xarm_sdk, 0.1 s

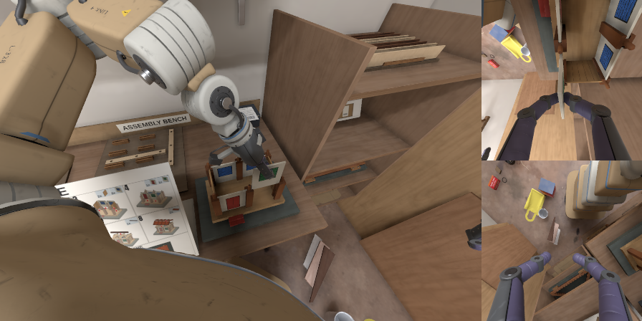R 293 -295 287, -1 0 -100, 1 100 0, 34, tips 0 -25 146, 0 25 147. L 339 73 222, 30 -40 -87, 77 64 -3, 0, tips 0 8 145, 0 -6 146. Base. Head 25 50. Camera 88 32 551, 58 27 -77, 42 -91 0
right.set_servo_cartesian([292.8, -295.5, 287.5, 179.9, -0.4, 179.6])
right.set_gripper_position(231)
right.move_thumb(0.0, -25.3, 146.2)
right.move_index(0.0, 25.5, 146.7)
left.set_servo_cartesian([339.4, 72.8, 222.3, -178.0, 29.9, 130.5])
left.set_gripper_position(0)
left.move_thumb(0.0, 7.9, 144.8)
left.move_index(0.0, -6.5, 146.0)
base.move(0.0, 0.0, 0.0)
head.move(24.9, 50.0)

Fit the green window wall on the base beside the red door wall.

right.set_servo_cartesian([292.9, -295.5, 287.4, 179.9, -0.4, 179.6])
right.move_thumb(0.0, -25.6, 146.2)
right.move_index(0.0, 25.4, 146.7)
left.set_servo_cartesian([339.2, 72.6, 213.2, -178.0, 29.9, 130.5])
left.move_thumb(0.0, -16.9, 128.9)
left.move_index(0.0, 30.3, 118.8)
head.move(24.8, 50.0)
